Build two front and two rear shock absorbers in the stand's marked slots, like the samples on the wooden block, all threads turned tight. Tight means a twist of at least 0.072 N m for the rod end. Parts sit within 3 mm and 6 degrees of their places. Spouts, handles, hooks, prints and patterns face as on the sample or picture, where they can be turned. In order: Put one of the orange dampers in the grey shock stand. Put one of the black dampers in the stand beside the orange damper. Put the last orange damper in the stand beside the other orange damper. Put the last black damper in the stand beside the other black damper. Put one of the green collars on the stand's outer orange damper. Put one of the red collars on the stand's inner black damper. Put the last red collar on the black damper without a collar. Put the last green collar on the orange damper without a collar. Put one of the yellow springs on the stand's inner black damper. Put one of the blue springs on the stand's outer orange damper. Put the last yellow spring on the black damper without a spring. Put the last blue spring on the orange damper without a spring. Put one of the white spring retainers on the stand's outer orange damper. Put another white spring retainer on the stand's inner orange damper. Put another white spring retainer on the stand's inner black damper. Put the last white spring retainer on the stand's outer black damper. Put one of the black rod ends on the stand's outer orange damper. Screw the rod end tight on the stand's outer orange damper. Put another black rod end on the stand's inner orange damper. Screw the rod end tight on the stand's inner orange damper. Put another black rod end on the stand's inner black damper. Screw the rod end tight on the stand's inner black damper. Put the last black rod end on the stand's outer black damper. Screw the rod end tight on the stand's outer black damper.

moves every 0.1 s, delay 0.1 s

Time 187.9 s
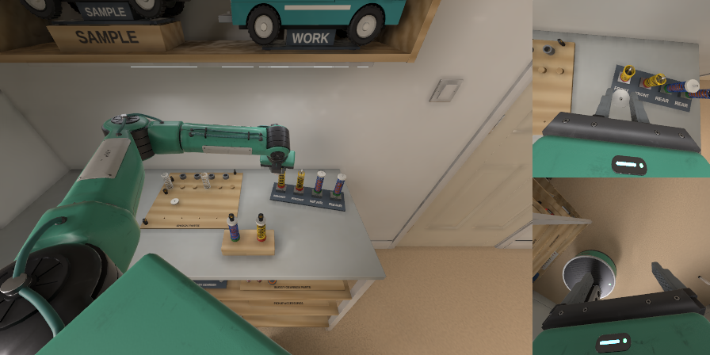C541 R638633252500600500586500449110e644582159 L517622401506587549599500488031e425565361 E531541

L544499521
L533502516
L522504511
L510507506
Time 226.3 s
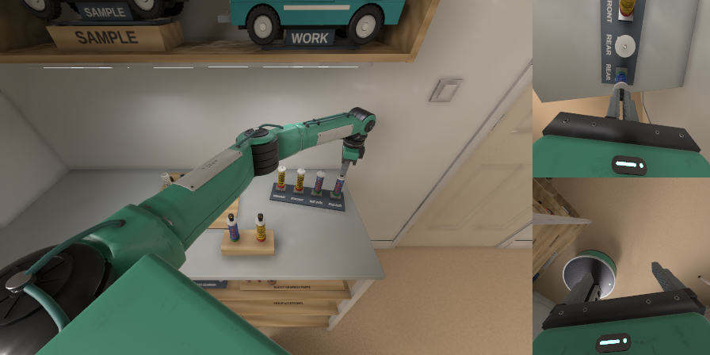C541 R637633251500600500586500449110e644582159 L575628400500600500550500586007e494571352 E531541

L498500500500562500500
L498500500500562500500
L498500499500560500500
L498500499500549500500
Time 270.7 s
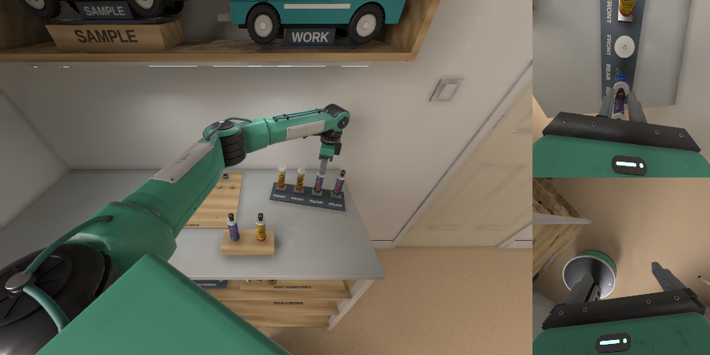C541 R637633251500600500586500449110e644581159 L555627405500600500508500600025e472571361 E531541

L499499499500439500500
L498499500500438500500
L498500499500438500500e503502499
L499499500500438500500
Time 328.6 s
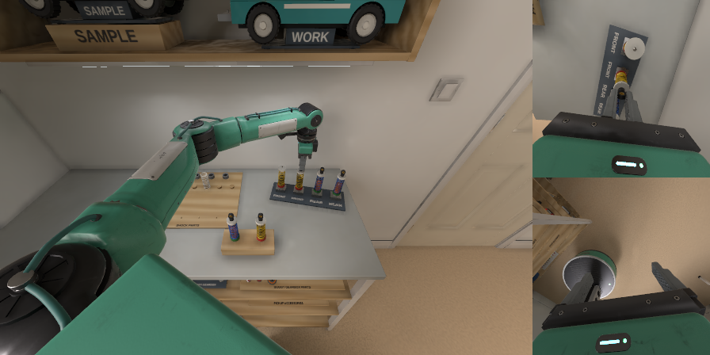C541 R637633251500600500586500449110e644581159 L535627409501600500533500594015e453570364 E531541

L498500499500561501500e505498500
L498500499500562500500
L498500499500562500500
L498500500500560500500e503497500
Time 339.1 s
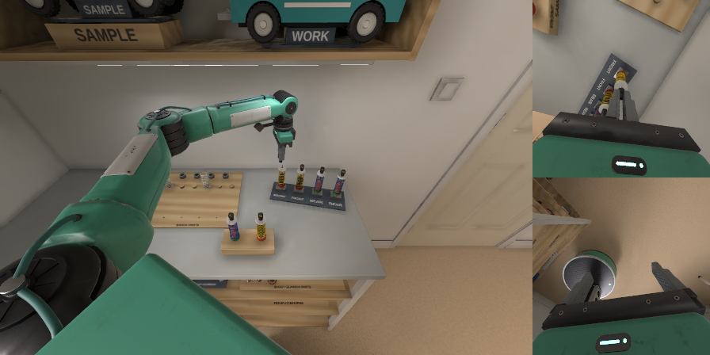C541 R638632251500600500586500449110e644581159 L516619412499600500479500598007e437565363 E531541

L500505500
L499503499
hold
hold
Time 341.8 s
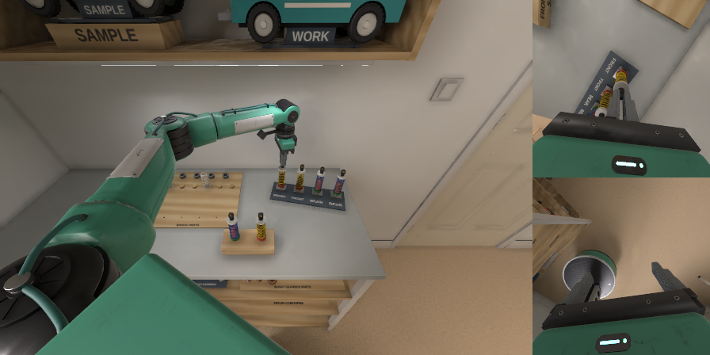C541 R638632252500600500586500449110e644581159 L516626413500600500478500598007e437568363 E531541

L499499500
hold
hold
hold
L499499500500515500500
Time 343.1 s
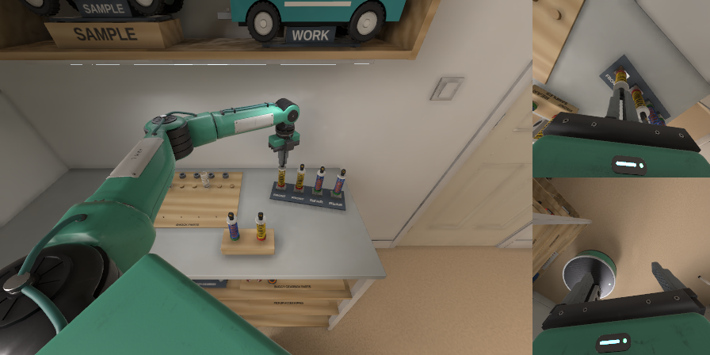C541 R638632251500600500586500449110e644581159 L516626413500600500596500528007e437568363 E531541

L498500500500548500500
L499500500500536500500
L499500500500524500518e502497500
L499500500500512500500
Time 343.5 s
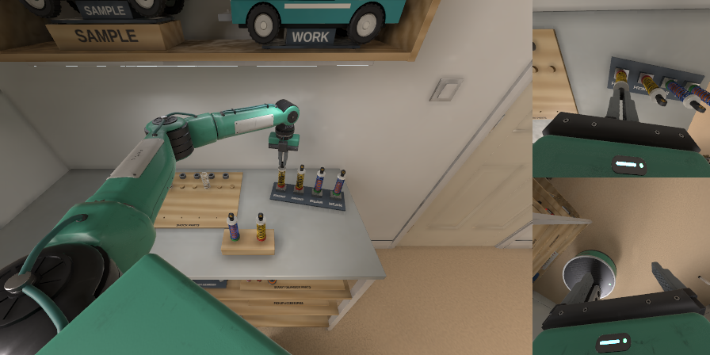C541 R638632251500600500586500449110e644581159 L516626413500600499597500474019e437567363 E531541

hold
L499498499
L499498499501500500500
hold
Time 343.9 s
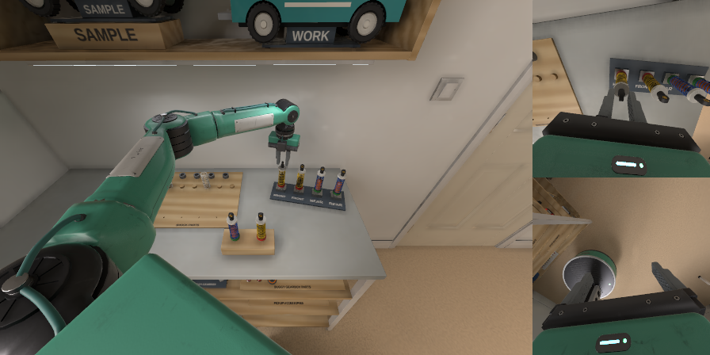C541 R638632251500600500586500449110e644581159 L516626413500600500596500471025e437566363 E531541

hold
L499499499500475500500
L499499499500450500500
L499500499500439500500e503503500
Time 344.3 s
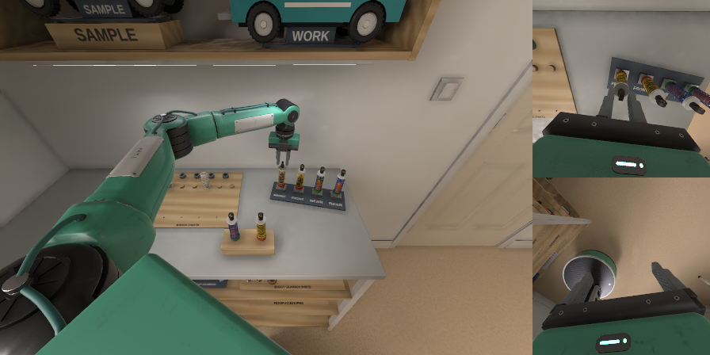C541 R638632251500600500586500449110e644581159 L516625413500600500600500504025e437567363 E531541

L499500499500438500500
L499499499500438500500e502500500
L499499499500439500500
L499499500500439500500
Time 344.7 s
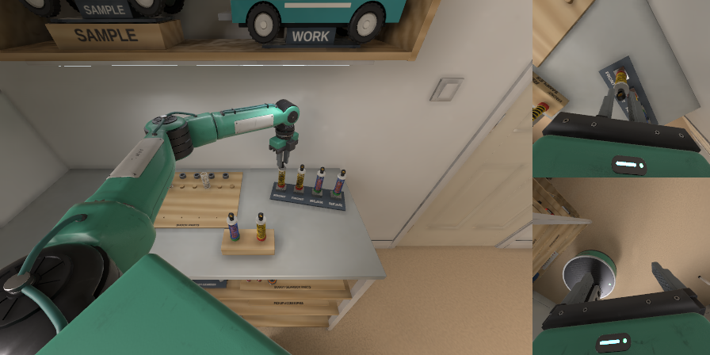C541 R638632251500600499586500449110e644581159 L516625413500600500559500581025e437567363 E531541

L499499499500438500500e502500500
L499499499500438500500
L499499500500438500500
L499500499500439500500
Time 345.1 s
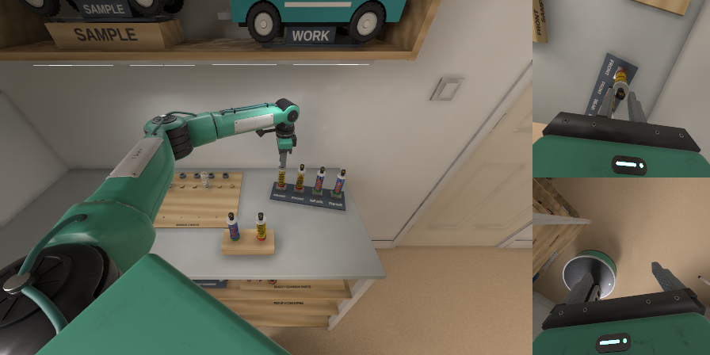C541 R638632251500600500586500449110e644581159 L516625413500600500473500596025e437568363 E531541

L499499499500439500500e502501500
L499499499500438500500
L499499500500438500500
L499499500500438500500e503502500
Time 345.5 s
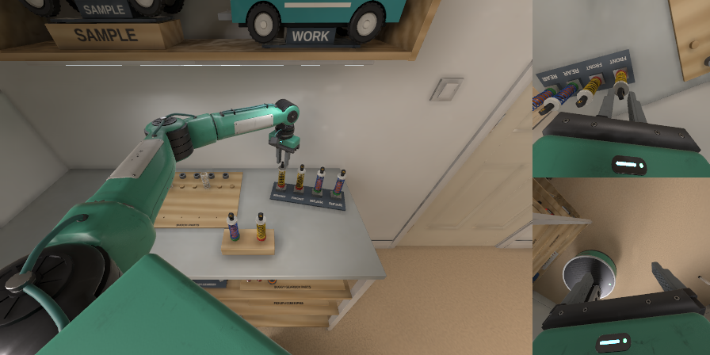C541 R638632251500600500586500449110e644581159 L516626413500600500408500539025e437569363 E531541

L499499499500439500500
L499499499500438500500e502500500
L498500499500438500500
L498499500500438500500
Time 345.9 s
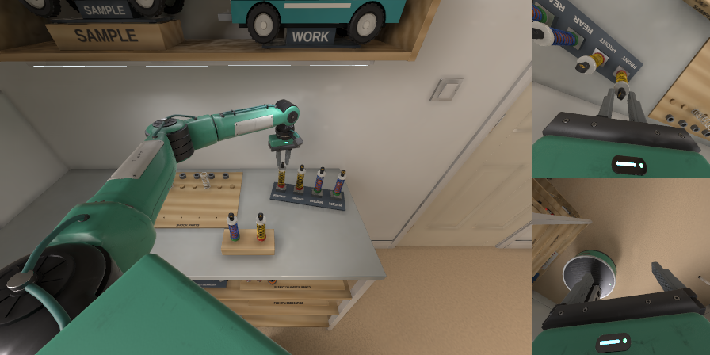C541 R638632251500600500586500449110e644581159 L516626413500600500412500453025e437570363 E531541

L499500499500440500500e502500500
L500499499500450500500
L499498499500464500475
L499499499500481500500
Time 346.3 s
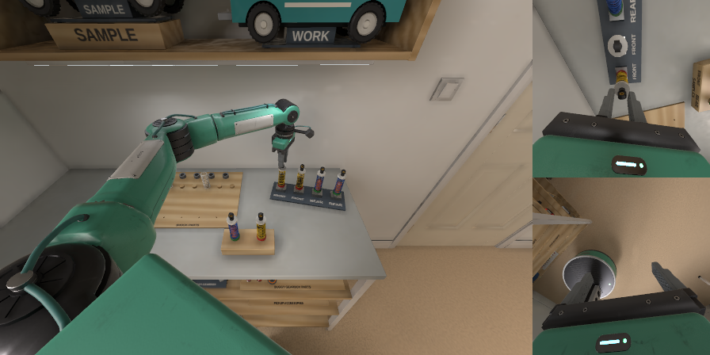C541 R638632251500600500586500449110e644581159 L516626413500600500465500406023e437570363 E531541

hold
L499499499500499500500
L499499499500504500500
L499499499500525500500
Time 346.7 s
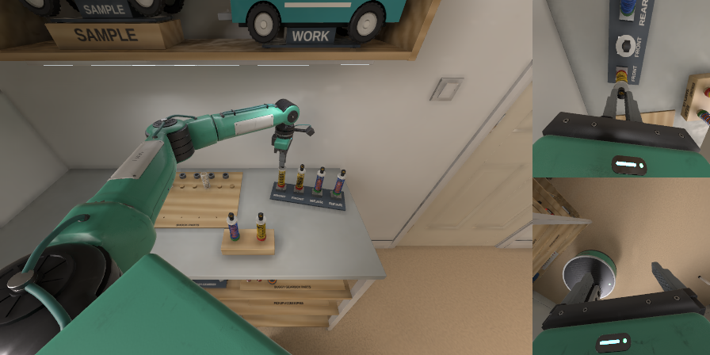C541 R638632251500600500586500449110e644581159 L516626413500600500469500405015e437570363 E531541

L499499499500548500500
L499499499500559499500e501499500
L499499500500561500500
L499499500500561500500
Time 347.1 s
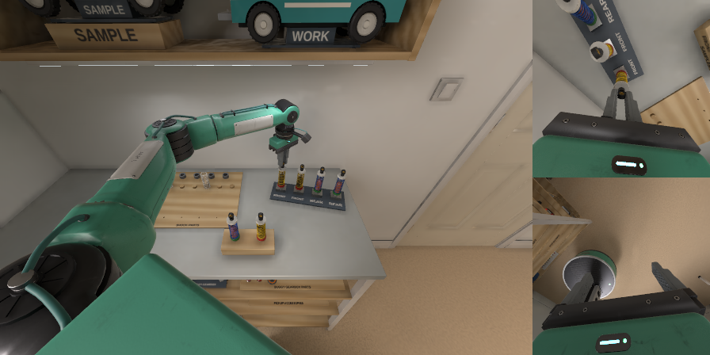C541 R638632251500600500586500449110e644581159 L516626413500600500411500454015e437570363 E531541

L499500499500562500500e503496501
L498499499500562500500
L498499499500562500500
L499499500500562500500
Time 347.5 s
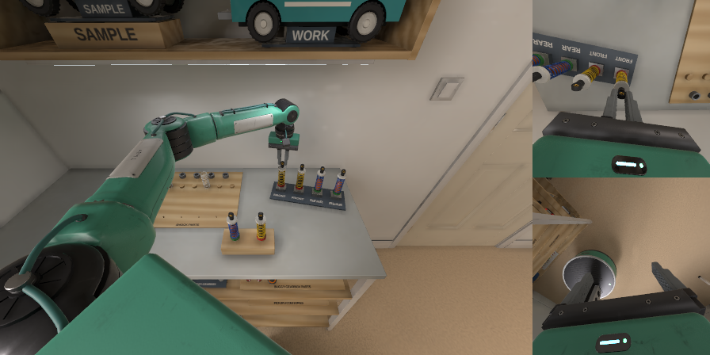C541 R638632251500600500586500449110e644581159 L516625413501600500408501540015e436568363 E531541

L499499500500562501500e506497501
L499499499500562501500
L499499499500562500500
L498500499500562500500e502499500
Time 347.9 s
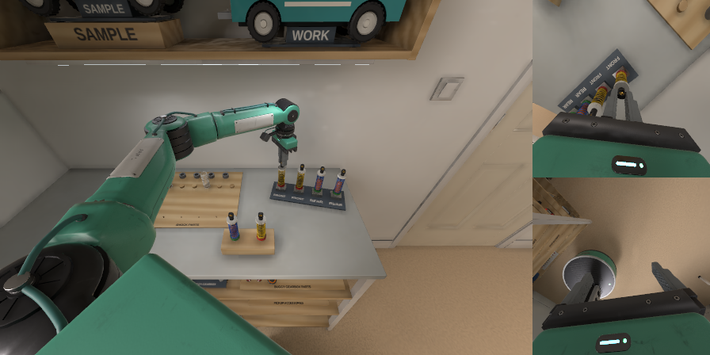C541 R638632251500600500586500449110e644581159 L516625413500600499475501597015e437568363 E531541

L498500500500562500500
L499500500500562500500
L499500499500562500500e503500500
L499500499501562500500
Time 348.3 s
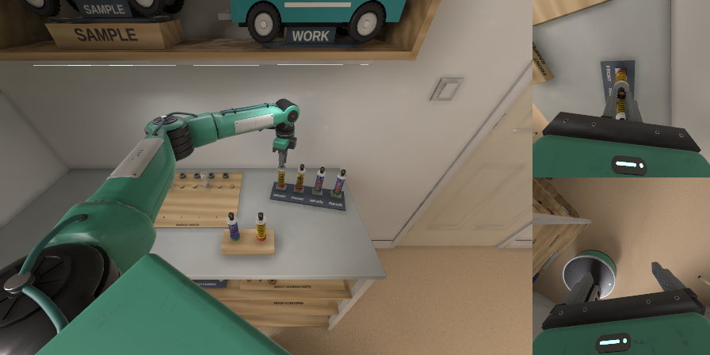C541 R638632251500600500586500449110e644581159 L516626413500600500560501580015e437568363 E531541

L498500499500561499500
L498500500500562500500e503497501
L499500500500560500500
L499500499500549500500
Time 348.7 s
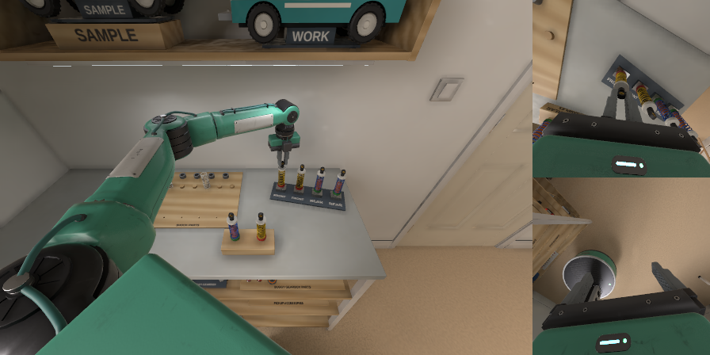C541 R638632251500600499586500449110e644581159 L516625413500600500600500504015e437566364 E531541

L499500500500536500510
L498500500500520500500
L499499499
hold
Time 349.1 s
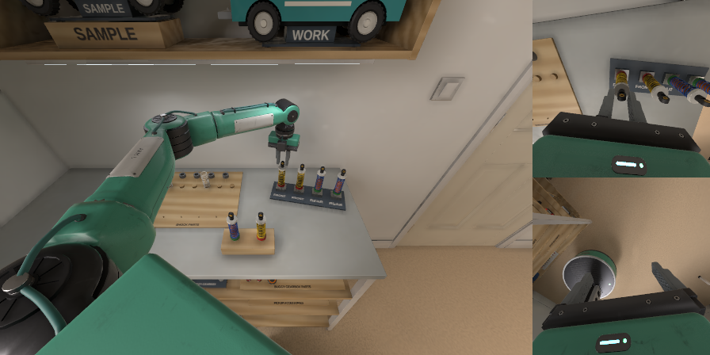C541 R638632251500600500586500449110e644581159 L516625413500600500596500470025e437567363 E531541

hold
hold
L499499500500475500500
L499499500500450500500e503501500
L499499499500439500500
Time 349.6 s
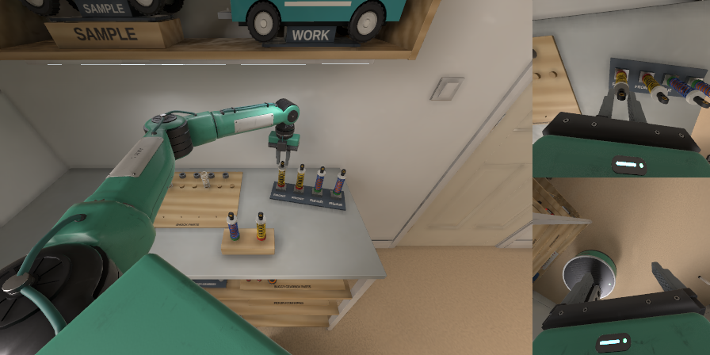C541 R638632251500600500586500449110e644581159 L516625413500600500600500494025e437567363 E531541

L499499499500439500500e502499500
L499500499500439500500
L499499500500438500500
L499499499500438500500e502502500
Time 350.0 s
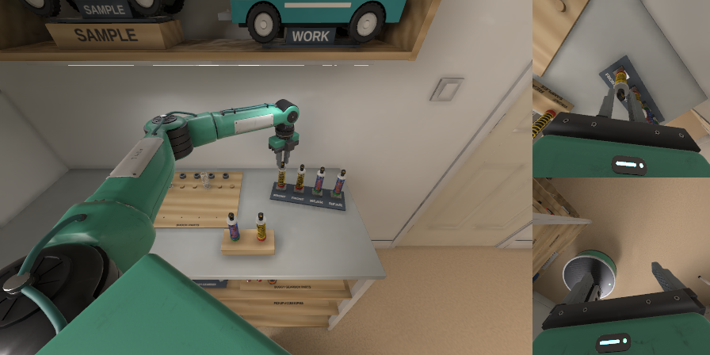C541 R638632251500600500586500449110e644581159 L516626413500600500568500574025e437568363 E531541

L499499499500438500500
L499499499500438500500
L499500499500438501500e504501500
L499499500500439501500
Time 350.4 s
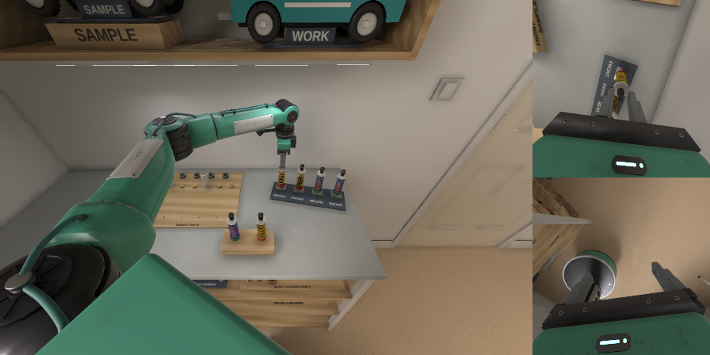C541 R638632251500600500586500449110e644581159 L516626413500600500484500599025e437569363 E531541

L499498500500439500500e502499500
L499499499500438500500
L499499499500438500500
L499499499500438500500e502501500
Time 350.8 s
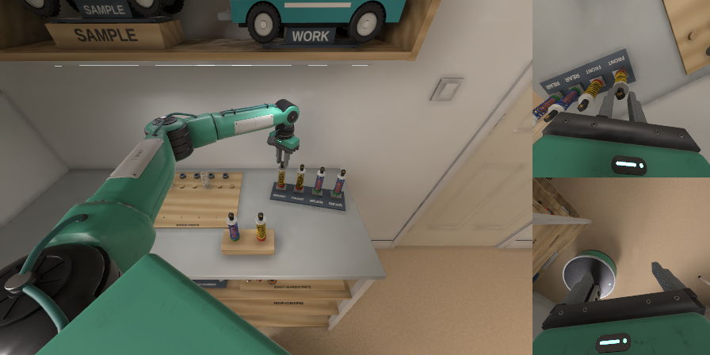C541 R638632251500600500586500449110e644581159 L516626413500600500413500549025e437569363 E531541

L499499499500438500500
L499499499500438500500
L499500499500439500500e502501500
L499500500500438500500
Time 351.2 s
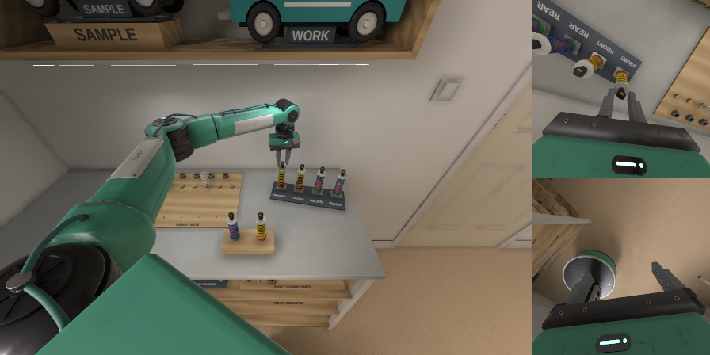C541 R638632251500600500586500449110e644581159 L516626413500600500407500462025e437569363 E531541

L499499500500440500500
L499499499500451500500
L499499499500465500475
L499499499501481500500
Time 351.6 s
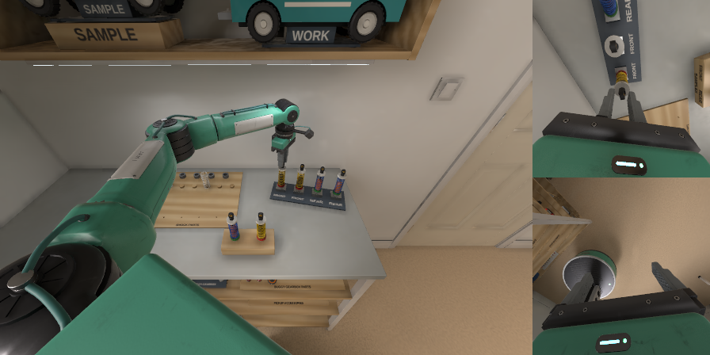C541 R638632251500600500586500449110e644581159 L516626413500600500460500408025e437570363 E531541

hold
L499499499500499500500
L499499500500504500500
L499499500500525500500e504496501
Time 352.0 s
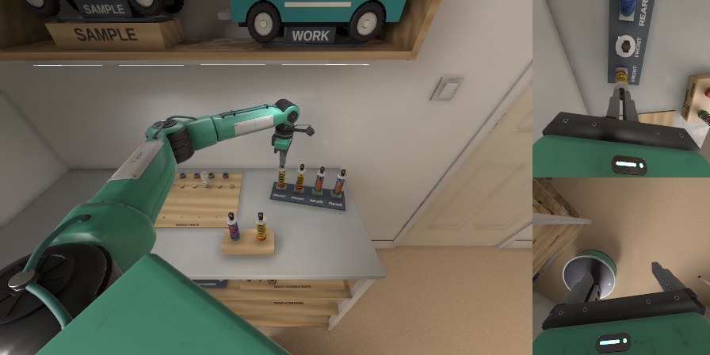C541 R638632251500600500586500449110e644581159 L516626413500600500470500404007e437570363 E531541

L499499499500548500500
L499499499500559500500
L499500499500561500500e502499500
L499499500500562499500
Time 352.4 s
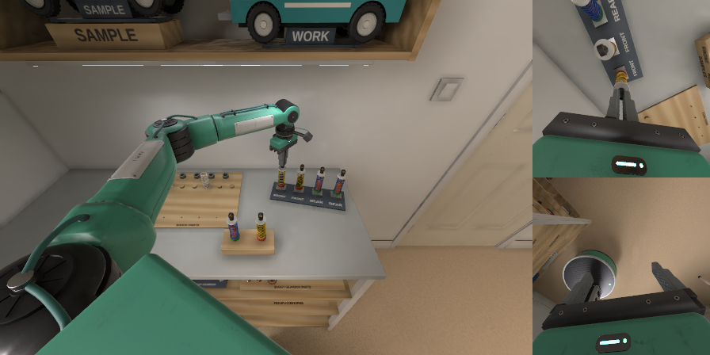C541 R638632251500600500586500449110e644581159 L516626413500600500417500444007e437570363 E531541

L498499500500562500500
L498499500500562500500e502499500
L499499499500562500500
L499499499500562500500e504496501
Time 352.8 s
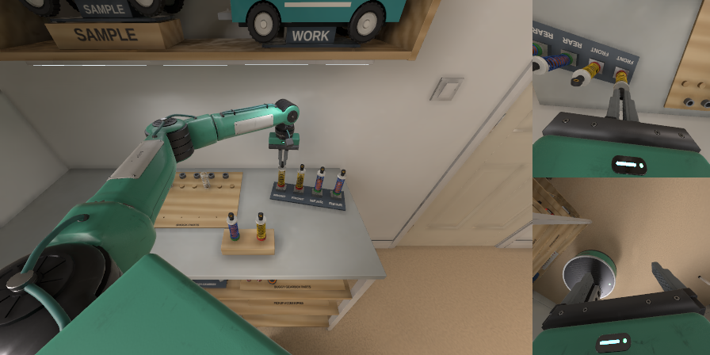C541 R638632251500600500586500449110e644581159 L516626413500600500405500530007e437569363 E531541

L499499499500562500500
L499499499500562500500
L499499499500561500500
L499499499500561500500e503499500
